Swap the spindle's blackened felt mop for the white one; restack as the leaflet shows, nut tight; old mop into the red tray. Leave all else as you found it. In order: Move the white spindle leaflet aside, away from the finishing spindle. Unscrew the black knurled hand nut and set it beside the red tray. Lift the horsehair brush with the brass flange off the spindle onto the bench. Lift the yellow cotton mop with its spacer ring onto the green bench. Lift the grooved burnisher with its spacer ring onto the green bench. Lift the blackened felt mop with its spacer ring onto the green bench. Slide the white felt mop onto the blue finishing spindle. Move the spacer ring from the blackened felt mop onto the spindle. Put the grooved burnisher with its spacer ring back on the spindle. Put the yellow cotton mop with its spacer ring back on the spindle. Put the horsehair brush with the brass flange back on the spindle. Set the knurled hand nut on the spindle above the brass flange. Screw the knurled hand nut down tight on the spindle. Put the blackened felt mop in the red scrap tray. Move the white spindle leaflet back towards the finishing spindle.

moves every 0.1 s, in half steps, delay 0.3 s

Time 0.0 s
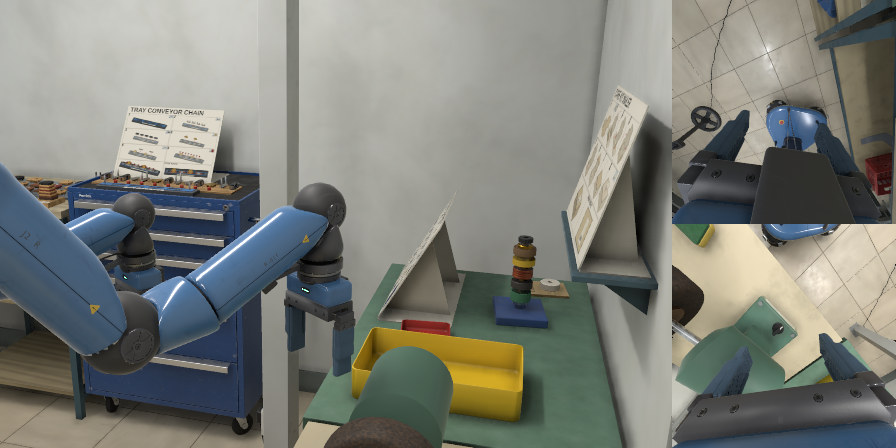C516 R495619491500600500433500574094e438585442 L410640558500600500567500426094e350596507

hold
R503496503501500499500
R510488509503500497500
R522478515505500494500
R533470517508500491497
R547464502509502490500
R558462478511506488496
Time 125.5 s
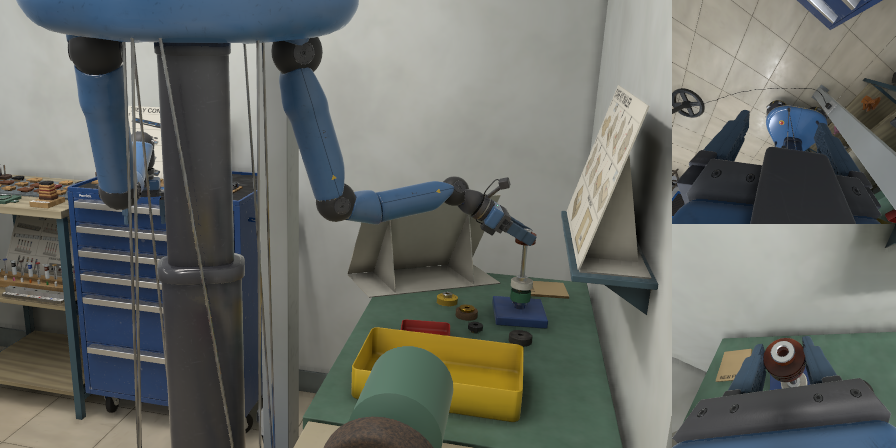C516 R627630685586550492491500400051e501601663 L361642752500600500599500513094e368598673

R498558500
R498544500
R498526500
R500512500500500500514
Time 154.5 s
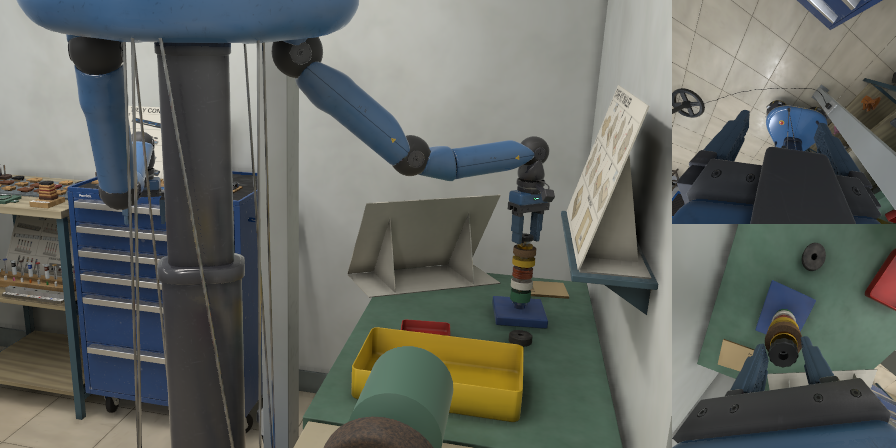C516 R624631686500600500421500439048e545573669 L361642752500600500599500513094e368598673

R500498500500432500500
hold
hold
R500500500500500500500
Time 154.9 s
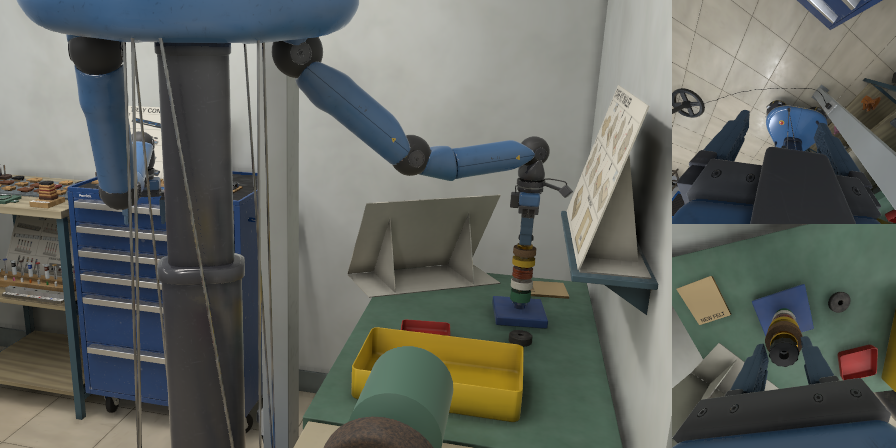C516 R624631686500600500490500400048e546573669 L361642752500600500599500513094e368598673

hold
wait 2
R500500500500550500500
R500500500500598500500
R500500500500614500500
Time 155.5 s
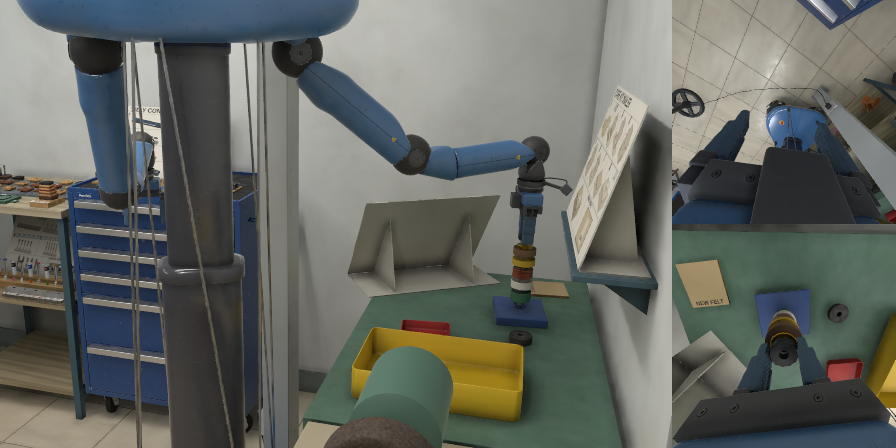C516 R624631685500600500494500400037e546573669 L361642752500600500599500513094e368598673

R500500500500616500500
R500500500500616500500
R500500500500616500500
R498500500500616500500
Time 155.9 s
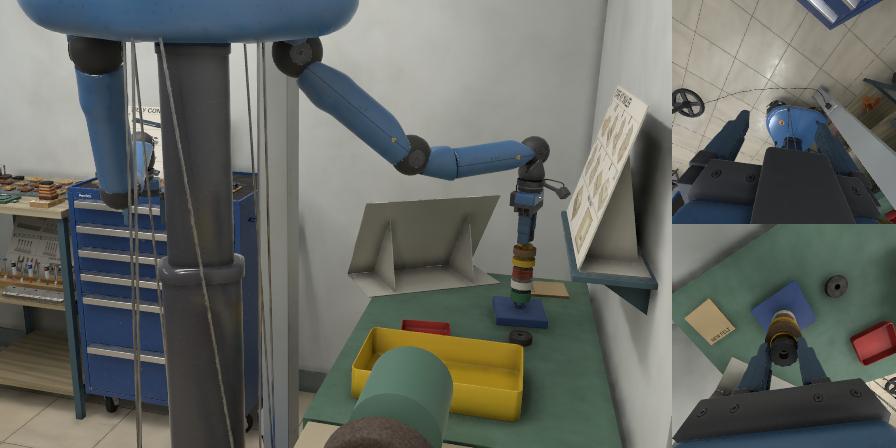C516 R624631686500600500432500427037e546573669 L361642752500600500599500513094e368598673

R498500500500618500500
R498500500500618500500
R498500500500616500500
R498500500500616500500
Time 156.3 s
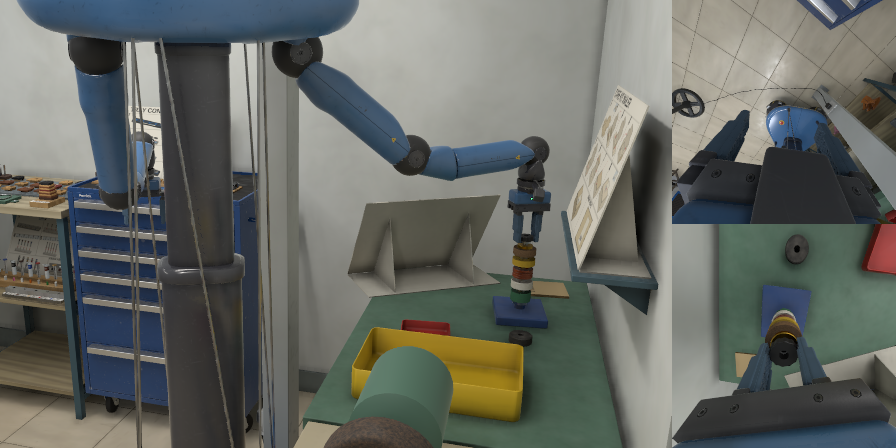C516 R624631686500600500400500496037e545573669 L361642752500600500599500513094e368598673

R498500500500616500500
R498500500500616500500
R498500500500616500500
R496500499500616500500
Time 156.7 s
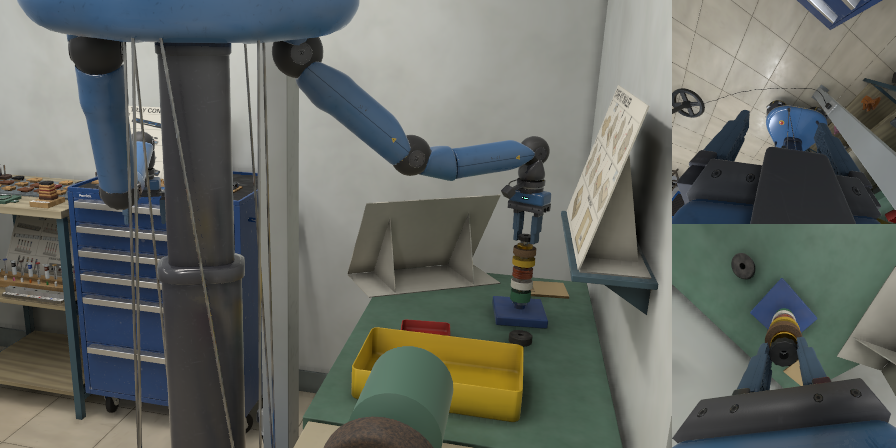C516 R624631686500600500434500575037e546573669 L361642752500600500599500513094e368598673

R496500499500616500500
R496500499500616500500
R496500499500616500500
R498500502500616500500
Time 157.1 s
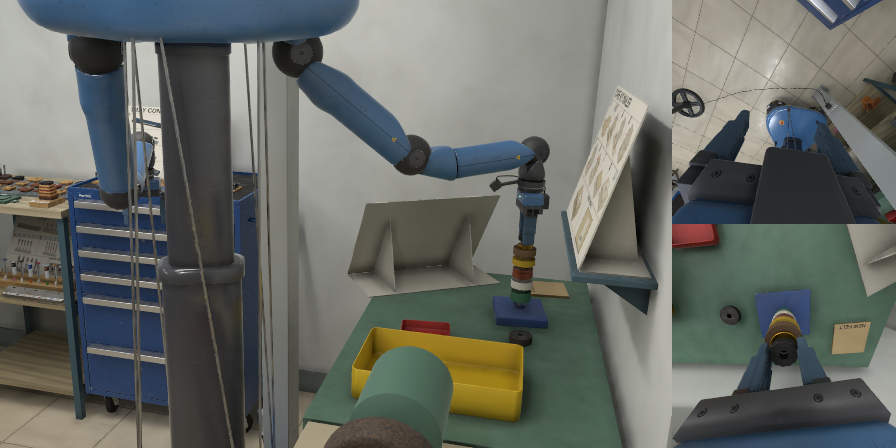C516 R624631685500600500527500596037e546573669 L361642751500600500599500513094e368598673

R498500502502616500500
R498500502502616500500
R498500502500618500500
R498500502500618500500
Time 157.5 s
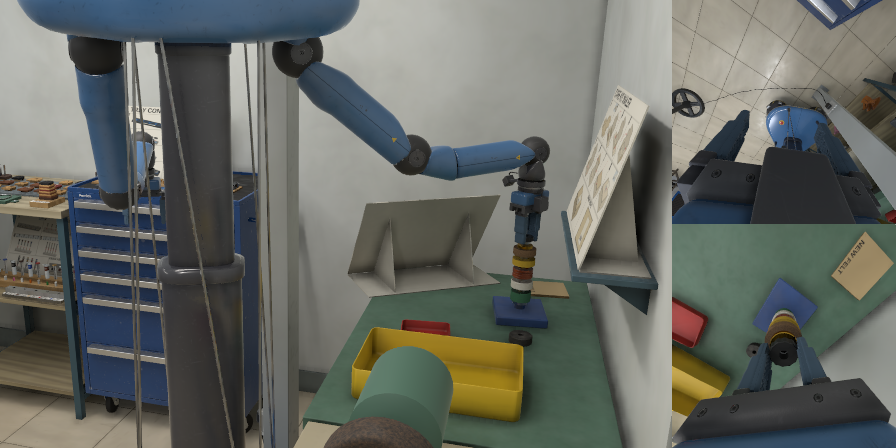C516 R624631685500600500591500541037e546573669 L361642751500600500599500513094e368598673

R498500502500616500500
R498500502500616500500
R500500502500608500510
R500500502500568500500
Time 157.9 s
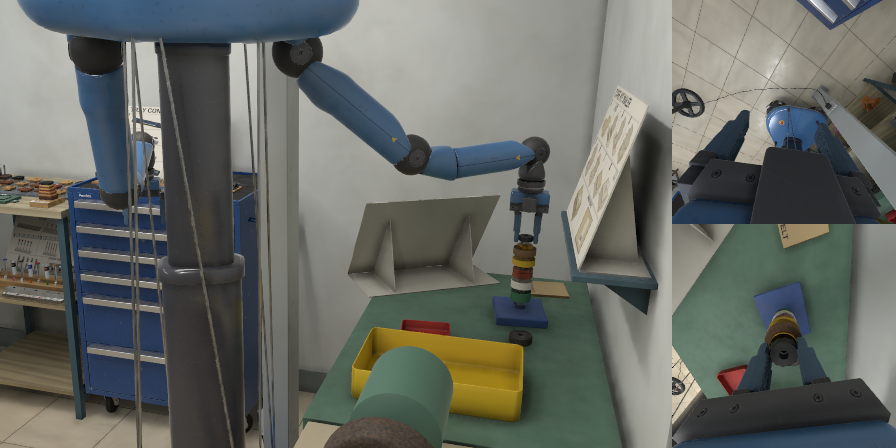C516 R624631685500600500593500464037e546573669 L361642751500600500599500513094e368598673

hold
hold
R500500498500492500500
R500500498500452500500
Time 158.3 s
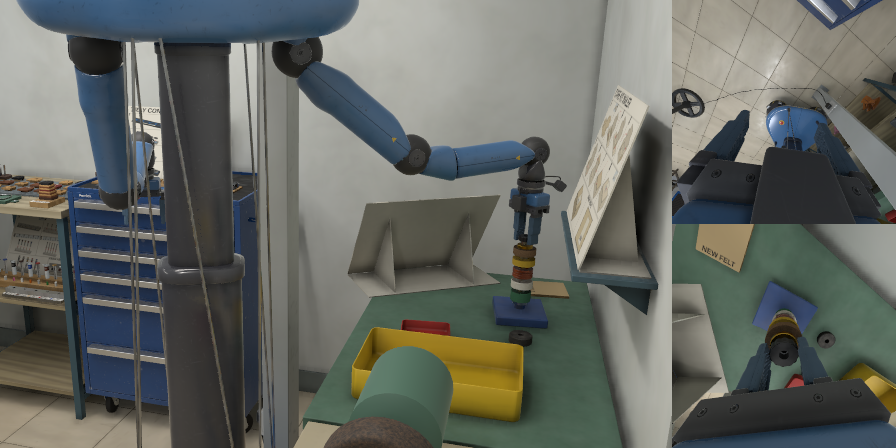C516 R624631686500600500545500411047e546573669 L361642751500600500599500513094e368598673

R500498498500406500500
R500498500500386500500
R498498500500384500500
R498500500500384500500
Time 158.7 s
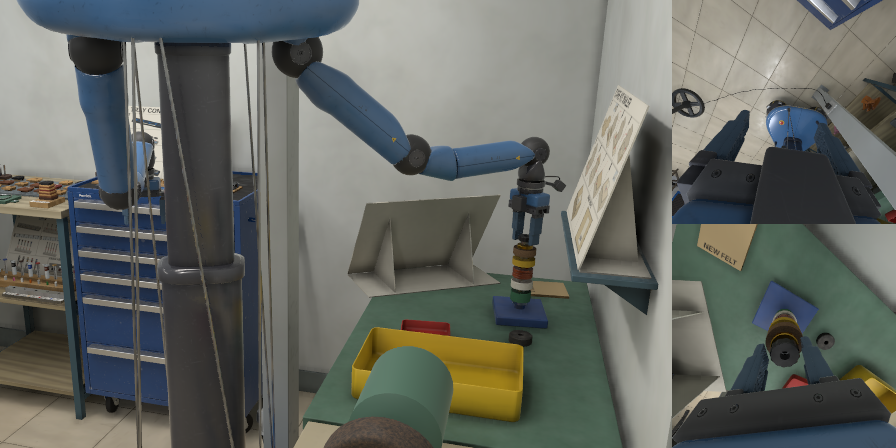C516 R624631686500600500566500425047e546573669 L361642752500600500599500513094e368598673

R500500500500384500500
R500500500500384500500
R500500500500384500500
R500500500500384500500
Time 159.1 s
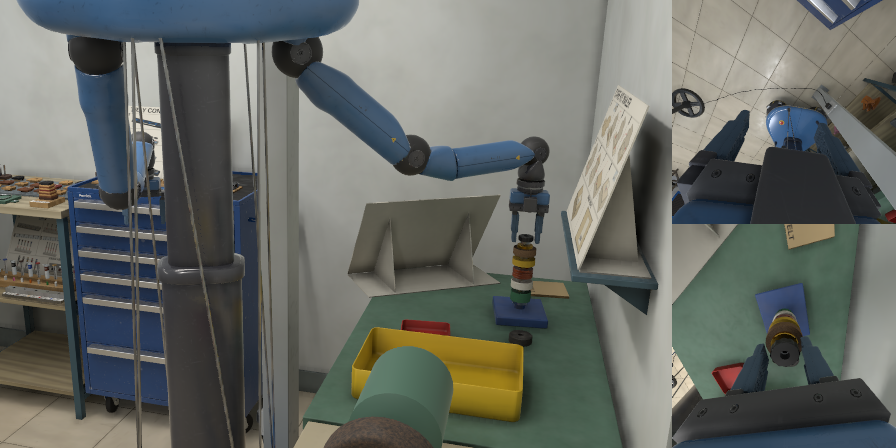C516 R624631686500600500600500504047e546573669 L361642752500600500599500513094e368598673

R500498498500384500500
R500498498500384500500
R500500500500384500500
R500500500500384500500
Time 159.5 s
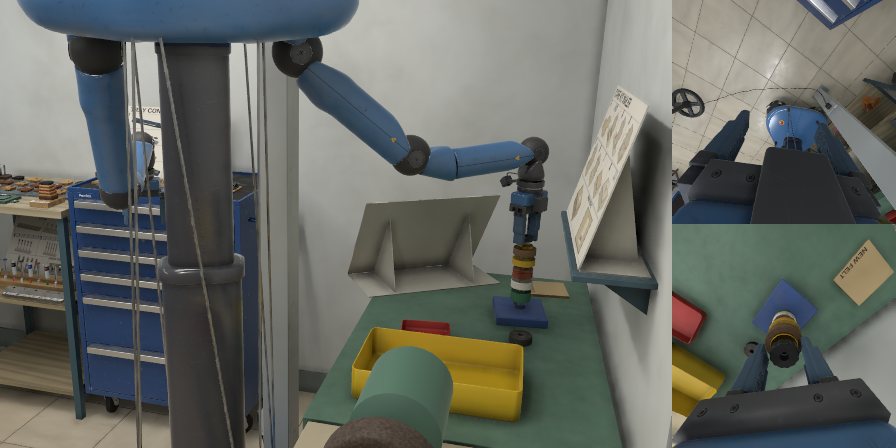C516 R624631686500600500560500580047e545573669 L361642752500600500599500513094e368598673

R500500500500384500500
R500498500498384500500
R500498500498384500500
R500500500500384500500
